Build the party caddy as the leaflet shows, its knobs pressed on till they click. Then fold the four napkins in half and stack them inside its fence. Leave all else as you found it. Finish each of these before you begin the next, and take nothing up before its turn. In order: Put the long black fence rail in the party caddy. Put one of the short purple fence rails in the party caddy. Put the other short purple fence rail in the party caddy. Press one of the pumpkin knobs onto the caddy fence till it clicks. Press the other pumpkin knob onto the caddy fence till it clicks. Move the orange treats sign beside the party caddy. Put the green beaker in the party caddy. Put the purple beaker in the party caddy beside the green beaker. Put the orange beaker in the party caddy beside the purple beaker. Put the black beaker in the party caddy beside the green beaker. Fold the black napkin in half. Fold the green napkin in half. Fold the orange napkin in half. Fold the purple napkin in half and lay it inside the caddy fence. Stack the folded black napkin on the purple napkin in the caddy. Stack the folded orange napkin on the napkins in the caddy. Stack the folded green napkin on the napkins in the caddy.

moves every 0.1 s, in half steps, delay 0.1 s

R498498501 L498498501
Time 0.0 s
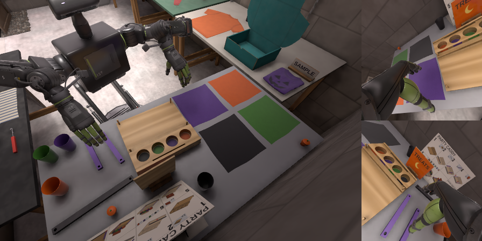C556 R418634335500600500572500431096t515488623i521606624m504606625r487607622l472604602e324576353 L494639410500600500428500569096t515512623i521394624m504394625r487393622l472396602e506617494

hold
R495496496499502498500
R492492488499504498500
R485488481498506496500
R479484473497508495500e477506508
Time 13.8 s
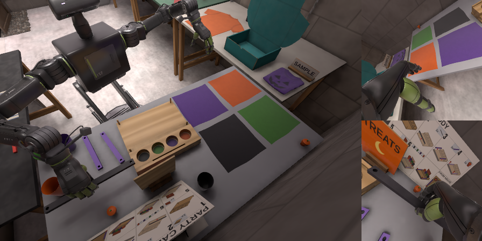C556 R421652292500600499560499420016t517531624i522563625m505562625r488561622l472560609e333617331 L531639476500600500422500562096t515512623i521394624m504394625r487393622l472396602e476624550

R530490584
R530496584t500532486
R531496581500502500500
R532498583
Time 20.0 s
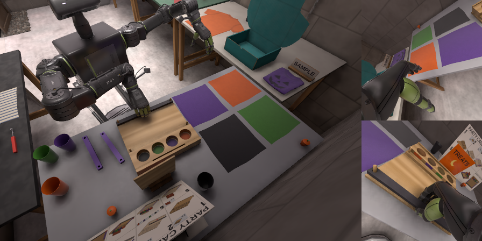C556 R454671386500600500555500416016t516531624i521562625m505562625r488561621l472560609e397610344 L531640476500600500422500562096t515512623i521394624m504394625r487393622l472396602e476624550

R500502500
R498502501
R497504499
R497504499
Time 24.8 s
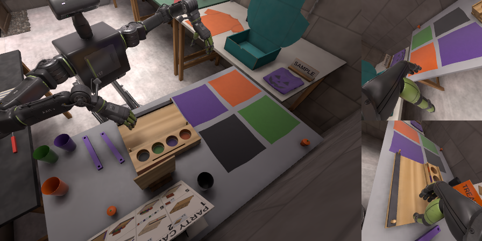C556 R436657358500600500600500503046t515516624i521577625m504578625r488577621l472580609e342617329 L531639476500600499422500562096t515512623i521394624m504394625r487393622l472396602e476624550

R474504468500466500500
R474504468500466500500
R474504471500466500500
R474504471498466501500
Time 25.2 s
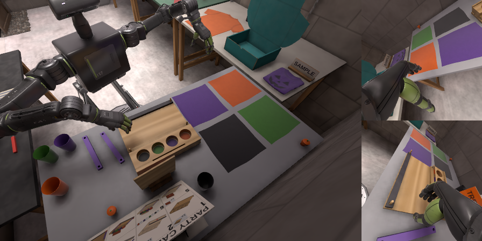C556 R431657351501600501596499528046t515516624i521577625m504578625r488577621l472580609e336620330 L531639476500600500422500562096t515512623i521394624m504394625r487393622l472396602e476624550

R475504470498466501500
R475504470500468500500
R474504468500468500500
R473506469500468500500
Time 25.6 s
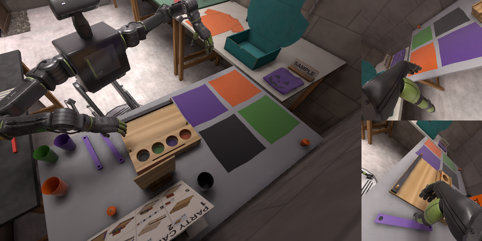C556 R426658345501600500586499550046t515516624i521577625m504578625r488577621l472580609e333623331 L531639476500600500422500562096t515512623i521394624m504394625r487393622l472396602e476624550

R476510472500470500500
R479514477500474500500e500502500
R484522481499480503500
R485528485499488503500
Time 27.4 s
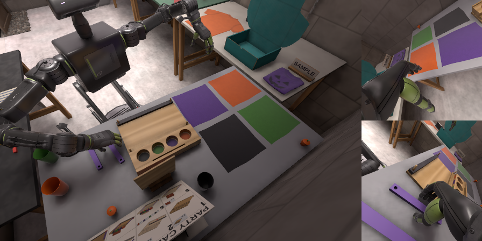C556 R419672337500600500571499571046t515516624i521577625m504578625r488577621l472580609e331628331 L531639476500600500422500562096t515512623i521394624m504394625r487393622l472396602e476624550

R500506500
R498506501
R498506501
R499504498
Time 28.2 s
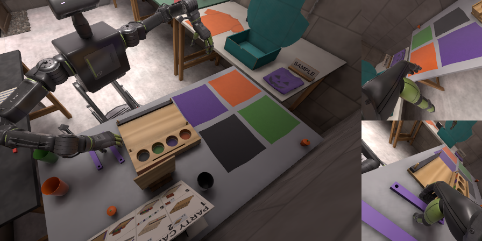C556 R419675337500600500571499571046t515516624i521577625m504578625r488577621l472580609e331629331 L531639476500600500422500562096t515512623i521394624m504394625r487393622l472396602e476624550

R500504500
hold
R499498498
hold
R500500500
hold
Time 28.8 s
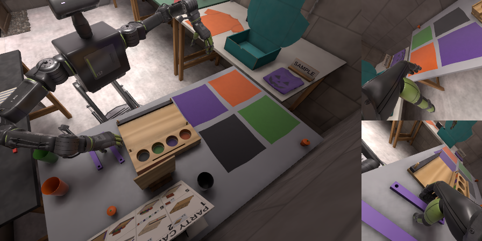C556 R419675337500600501571499571046t515516624i521577625m504578625r488577621l472580609e331629331 L531639476500600500422500562096t515512623i521394624m504394625r487393622l472396602e476624550

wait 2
R497498499
Rt500505500i500496500m500496500r500495500l500496500
hold
R500498500t500505500i500496500m500496500r500495500l500496500
Rt500504500i500496500m500496500r500495500l500496500
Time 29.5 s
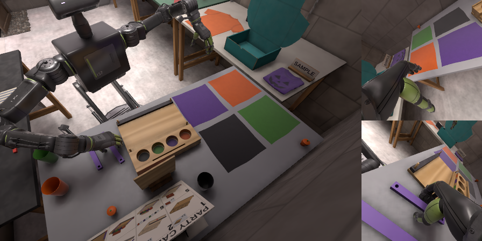C556 R419675337500600501571499571040t515519624i521574625m504575625r488574621l472577609e331629331 L531639476500600500422500562096t515512623i521394624m504394625r487393622l472396602e476624550

Rt500504500i500496500m500496500r500495500l500496500
Rt500504500i500496500m500496500r500495500l500496500
Rt500504500i500496500m500496500r500495500l500495500
Rt500504500i500496500m499496500r500495500l500495500
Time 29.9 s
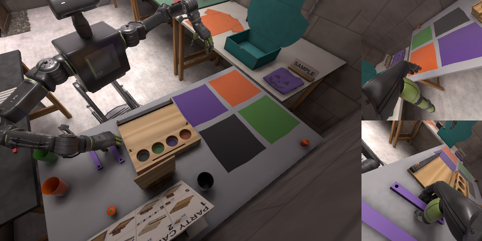C556 R419675337500600500571499571030t515524624i521569625m505570625r488568621l472572609e331629331 L531639476500600500422500562096t515512623i521394624m504394625r487393622l472396602e476624550

Rt500504500i500496500m499496500r500495500l500494500
Rt500504500i500496500m500496500r500495500l501494500
Rt500504500i500496500m500496500r500495500l501494500
Rt500499500i500496500m500496500r500495500l500494500
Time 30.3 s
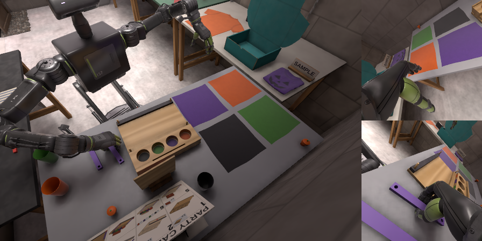C556 R419675337500600500571499571021t515528624i521565625m504565625r488562622l472565610e331629331 L531639476500600500422500562096t515512623i521394624m504394625r487393622l472396602e476624550

Rt500499500i500501500m500496500r500501500l500494500
Ri500501500m500496501l500494500
Rm500495500l500494500
Rt500509498i500495499m500499499r500499499l500501500
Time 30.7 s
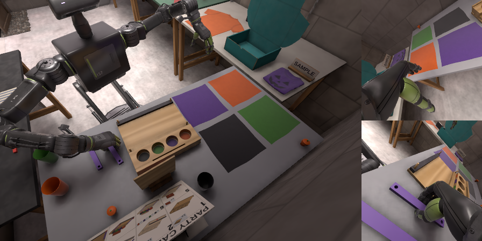C556 R419675337500600500571499571021t515527625i521564625m504561625r488561622l472558610e331629331 L531639476500600500422500562096t515512623i521394624m504394625r487393622l472396602e476624550

Rt502523493i499488497m500496497r500497499
Rt503534486i499483494m501493496r500496499
Rt504534485i499482493m501490495
Ri500480493m501489495r500496499
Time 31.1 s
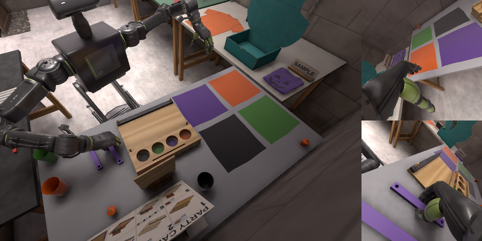C556 R419675337500600500571499571016t516530624i521562625m504561625r488560621l472558610e331629331 L531639476500600500422500562096t515512623i521394624m504394625r487393622l472396602e476624550

Rt503532486i500480492
Ri499480492
Rr501496498
hold
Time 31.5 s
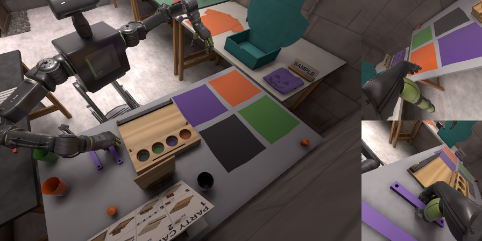C556 R419675337500600500571499571016t516531624i522562625m504561625r487560621l472558610e331629331 L531639476500600500422500562096t515512623i521394624m504394625r487393622l472396602e476624550

hold
R500494500
R500488500
R500478500
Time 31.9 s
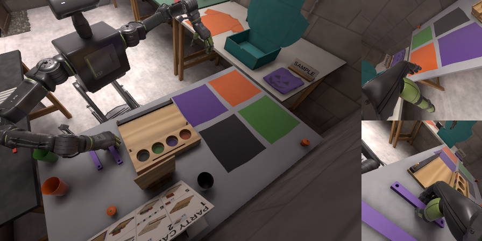C556 R419674337500600501571499571016t516531624i521562625m504561625r488559621l472558610e331629331 L531639476500600500422500562096t515512623i521394624m504394625r487393622l472396602e476624550

R500468500
R503456501
R509448504
R519444510
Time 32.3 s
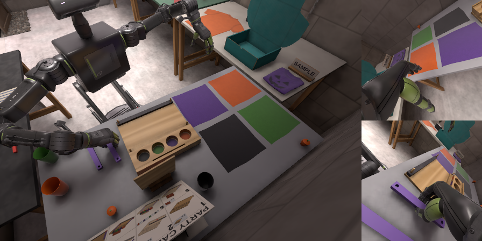C556 R419667337500600501571499571016t516531624i521562625m504561625r488559621l472558610e332628331 L531639476500600500422500562096t515512623i521394624m504394625r487393622l472396602e476624550

R529442517t501532486m500489495r500498499
R542446525500502500500
R553454533e550476492
R562468538500504500500e562476493
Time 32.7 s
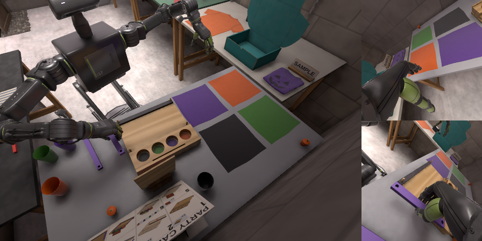C556 R427655342500600500571499570016t516531624i521562625m503561625r488560621l472558610e338624329 L531639476500600500422500562096t515512623i521394624m504394625r487393622l472396602e476624550

R569480541500504500500e567484495
R575488544500506500500e571490497
R578494545499506498500e568488501
R576498546499506498500e570490504
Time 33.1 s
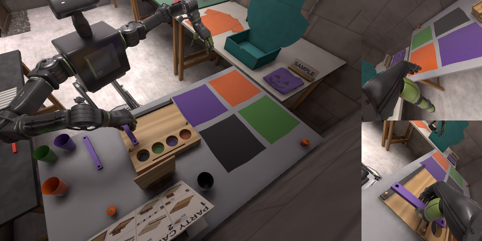C556 R442651351500600500573500568016t516531624i521562625m503561625r488560621l472558610e352620328 L531640476500600500422500562096t515512623i521394624m504394625r487393622l472396602e476624550

R573500545e567490508
R575500544501506497500
R578498545501506497500
R576498546499506498500
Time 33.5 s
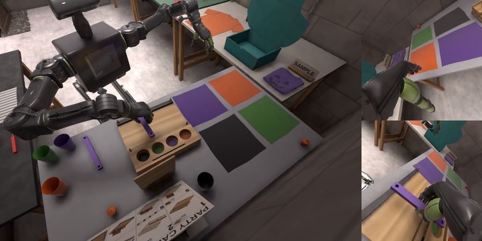C556 R459652361500600501576500565016t516531624i521562625m503561625r488560621l472558610e368618330 L531640476500600500422500562096t515512623i521394624m504394625r487393622l472396602e476624550

R576500546500506500500
R576498546499506498500e575484531
R576500546499506498500
R572500544499506498500
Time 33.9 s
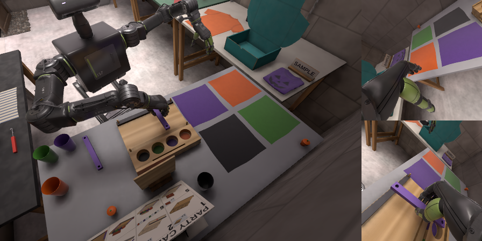C556 R476652372500600500579500562016t516531624i521562625m503561625r488560621l472558610e385616336 L531640476500600500422500562096t515512623i521394624m504394625r487393622l472396602e476624550

R566504540
R557508536501504497500
R548514531
R538518525e537504528
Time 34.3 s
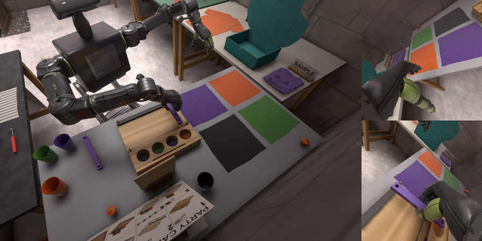C556 R490654380500600501581500559016t516531624i521562625m503561625r488560621l472558610e399616344 L531640476500600500422500562096t515512623i521394624m504394625r487393622l472396602e476624550

R531520520
R523516515
R516514514
R511510508t501531487m501488494
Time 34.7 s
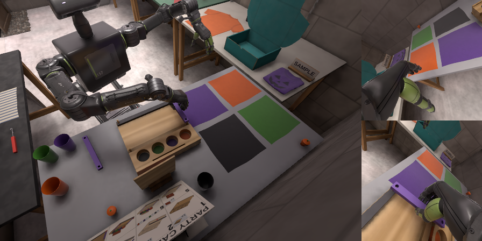C556 R497658384500600501581499559016t516531624i521562625m503561625r488560621l472558610e406618349 L531640476500600500422500562096t515512623i521394624m504394625r487393622l472396602e476624550

R505506506
hold
R498498501
hold
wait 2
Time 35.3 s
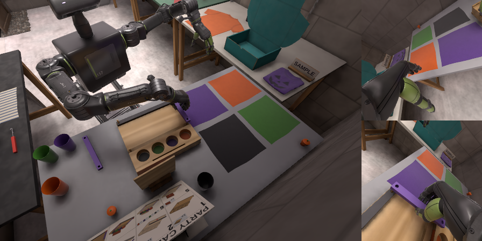C556 R499660385501600501581499559016t516531624i521562625m504561625r488560621l472558610e407619351 L531640476500600500422500562096t515512623i521394624m504394625r487393622l472396602e476624550

R498498501501500502500
R496500502504500503500
R496502502505498502500
R497502499504498503500
R497502499
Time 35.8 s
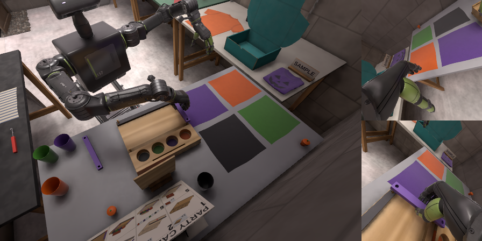C556 R498660386499600503581499559016t516531624i521562625m504561625r488560621l472558610e408620351 L531640476500600500422500562096t515512623i521394624m504394625r487393622l472396602e476624550

R496504502
R496506500
R497506499
R497504499
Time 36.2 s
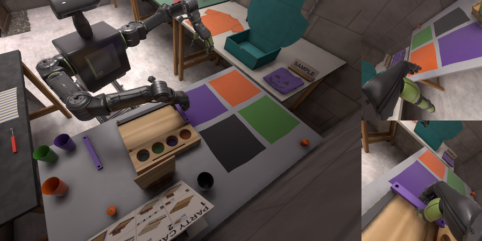C556 R498661386498600503580500560016t516531624i521562625m504561625r488560621l472558610e408620351 L531640476500600500422500562096t515512623i521394624m504394625r487393622l472396602e476624550

R498504501
R498506501
R498508501t500531487i499479491r500498500
R497508499
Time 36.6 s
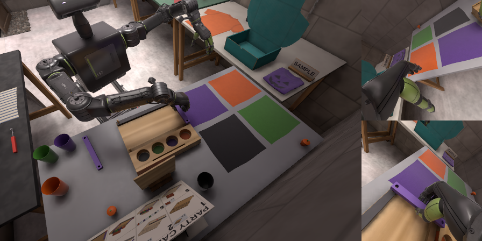C556 R498663386498600503580500559016t516531624i521562625m504561625r488560621l472558610e408621351 L531640476500600500422500562096t515512623i521394624m504394625r487393622l472396602e476624550

R496508500
R497508499
R497508499i500480492r500497499
R497508499
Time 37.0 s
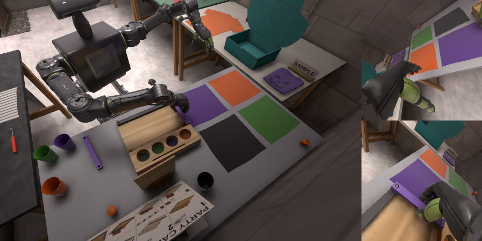C556 R498665386498600503580500559015t515531624i520562625m503561625r488560621l472558610e408623351 L531640476500600500422500562096t515512623i521394624m504394625r487393622l472396602e476624550

R497506499
R498506501
R498504501
R497504499
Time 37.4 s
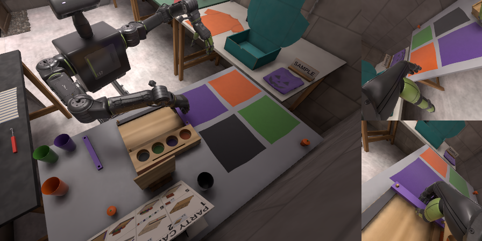C556 R498667386498600503580500559016t515531624i520562625m503561625r487560621l472558610e408624351 L531640476500600500422500562096t515512623i521394624m504394625r487393622l472396602e476624550

R497502499
hold
R497502499
hold
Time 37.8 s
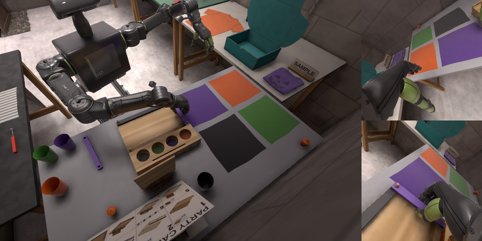C556 R498668386498600503580499559016t515531624i520562625m504561625r487560621l472558610e408624351 L531640476500600500422500562096t515512623i521394624m504394625r487393622l472396602e476624550

hold
R497498499
hold
hold
hold
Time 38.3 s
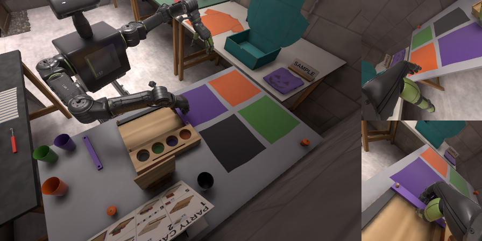C556 R498668386498600503580500559015t515531624i520562625m504561625r487559621l472558610e408624351 L531640476500600500422500562096t515512623i521394624m504394625r487393622l472396602e476624550

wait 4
Rt500523492i500485495m501492496
Rt500507498i500496499m500497499r500499500
Rt500499500i500501500m500501500r500501500l500501500
Rt500497500i500503500m500503500r500504500l500504500
Rt500495500i500505500m500506500r500506500l500507500
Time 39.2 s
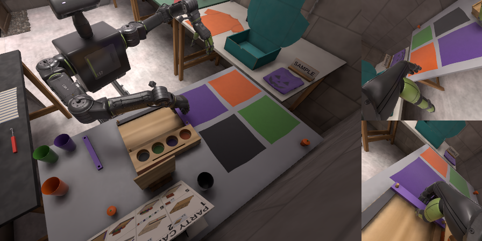C556 R498668386498600503580500559019t515528624i520563625m503562625r487560621l472559610e408624351 L531640476500600500422500562096t515512623i521394624m504394625r487393622l472396602e476624550

Rt500492500i500510500m500510500r500511500l499514500
Rt500494500i500507500m500508500l500512500
Rt500497500i501503500
Rt500501500
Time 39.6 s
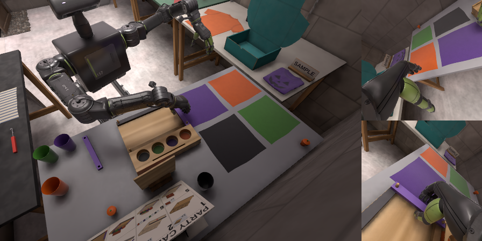C556 R498668386498600503580500559035t515521624i520572625m504571625r487571621l472573610e408624351 L531640476500600500422500562096t515512623i521394624m504394625r487393622l472396602e476624550

Rt500501500
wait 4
R498496501
hold
hold
Rt500498500i500502500m500501500r500502500l500502500
R496494500t500494500i500506500m500506500r500506500l500506500
R496490500
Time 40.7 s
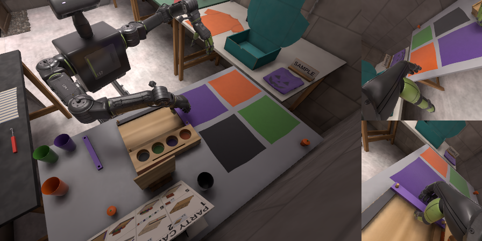C556 R498668386498600503580500559035t515522624i521572625m504572625r487572621l472574610e408624351 L531640476500600500422500562096t515512623i521394624m504394625r487393622l472396602e476624550

R495480498
R492472497
R485464492
R475460486
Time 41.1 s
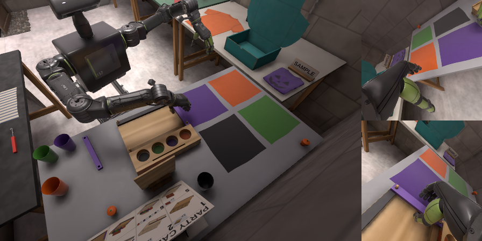C556 R498664386498600503580499559046t515517624i521577625m504578625r487578621l472580610e407623351 L531640476500600500422500562096t515512623i521394624m504394625r487393622l472396602e476624550

R459458478
R447464471
R434474464e443482460
R428480461
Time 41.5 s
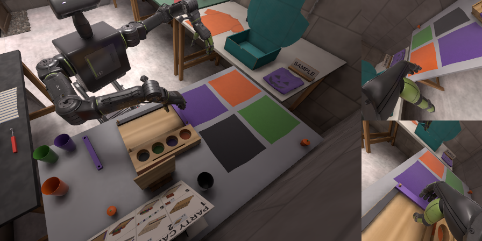C556 R490657381498600503580499560046t515516624i521577625m504578625r487578621l472580610e401619345 L531640476500600500422500562096t515512623i521394624m504394625r487393622l472396602e476624550

R425488460500498500500
R422496459500496500500
R422502457500496500500
R422502457
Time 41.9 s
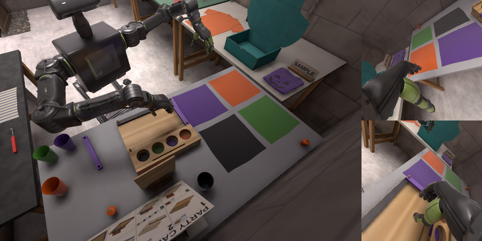C556 R474654373499600503580499561046t515516624i521577625m504578625r487578621l472580610e385618336 L531640476500600500422500562096t515512623i521394624m504394625r487393622l472396602e476624550

R422502459500498500500e422504475
R421502460500496500500
R421500460
R422502457498496501500
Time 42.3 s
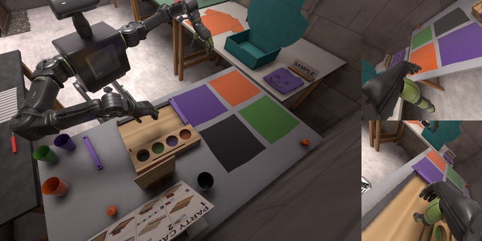C556 R458655363500600502578499562046t515516624i521577625m504578625r487578621l472580610e368620330 L531640476500600500422500562096t515512623i521394624m504394625r487393622l472396602e476624550

R422502457
R422502457500496500500e427504498
R422502457
R422502457500498500500
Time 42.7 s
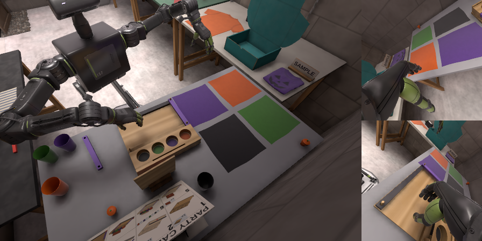C556 R441656354500600502577499564046t515516624i521577625m504578625r487578621l472580610e351623328 L531640476500600500422500562096t515512623i521394624m504394625r487393622l472396602e476624550

R422504457498496501500
R423502456
R422504459
R422504459501498502500
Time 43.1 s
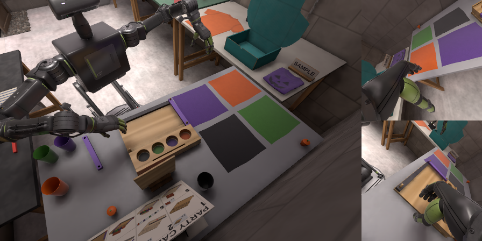C556 R424656345501600501575499566046t515516624i521577625m504578625r487578621l472580610e335625330 L531639476500600499422500562096t515512623i521394624m504394625r487393622l472396602e476624550

R428506461500496500500e440500520
R436510463e449498520
R446516470
R456522476499498503500
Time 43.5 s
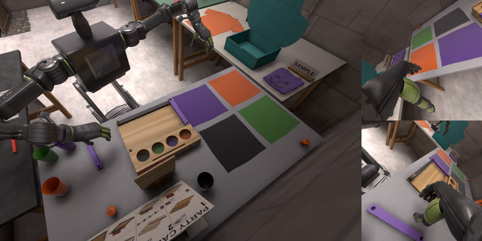C556 R409658337501600501574499567046t515516624i521577625m504578625r487578621l472580610e322625334 L531639476500600499422500562096t515512623i521394624m504394625r487393622l472396602e476624550

R467530484
R475534486
R479536490
R482534491
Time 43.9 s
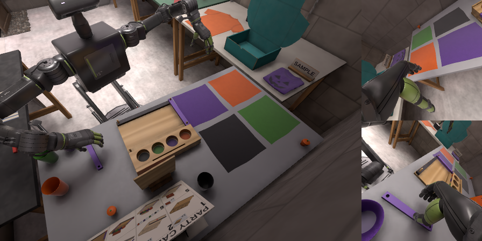C556 R401664333500600500573500568046t515516624i521577625m504578625r487578621l472580610e316627337 L531639476500600500422500562096t515512623i521394624m504394625r487393622l472396602e476624550

R485530492
R489522492
R493516495
R496510497
